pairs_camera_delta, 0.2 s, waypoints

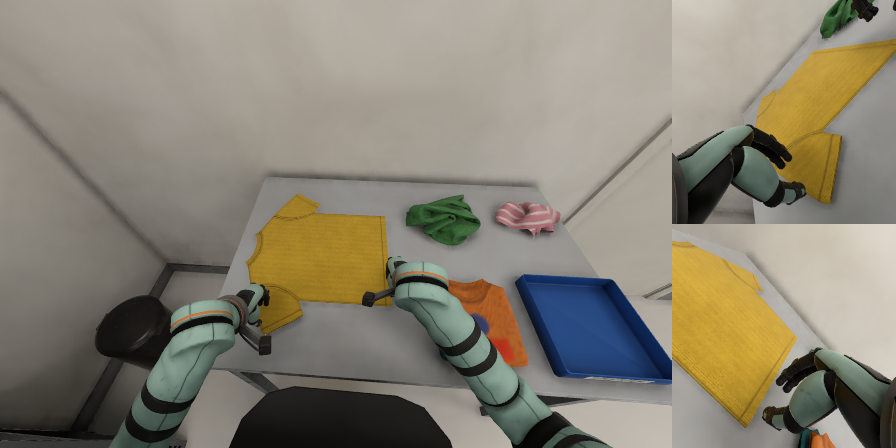R 128 139 580, 1 65 76, 8 -76 65, 29, tips 13 18 104, 18 60 105, 3 60 105. L -162 189 543, 1 65 76, -8 76 -65, 29, tips 13 -19 105, 18 -60 105, 4 -60 105. Base. Camera 606, -1 -65 -76

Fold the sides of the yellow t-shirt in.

R: position x=-12 y=+6 z=+2 rotation rx=+0.0 ry=-0.2 rz=+0.1 grip=+1 thumb thumb_x=+0 thumb_y=+0 thumb_z=+0 index index_x=+0 index_y=+0 index_z=+0 middle middle_x=+0 middle_y=+0 middle_z=+0 | L: position x=-1 y=+8 z=+0 rotation rx=-0.1 ry=+0.7 rz=+0.1 grip=+1 thumb thumb_x=+0 thumb_y=+1 thumb_z=+0 index index_x=+0 index_y=+0 index_z=+0 middle middle_x=+0 middle_y=+0 middle_z=+0
